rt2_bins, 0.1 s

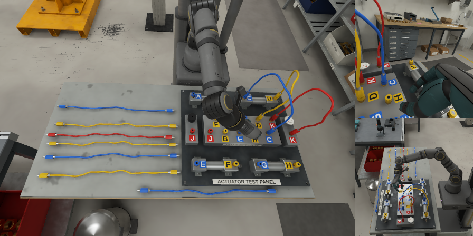R 532 146 962, -38 42 -82, 75 66 -1, 12, tips 13 22 104, 12 57 105, 5 36 63. Base. Camera 754 -136 1482, -44 5 -89, 0 100 5

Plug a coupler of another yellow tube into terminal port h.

0 125 107 125 131 131 117 216 128 128 128 128 128 128 128 128 128 128 128 128
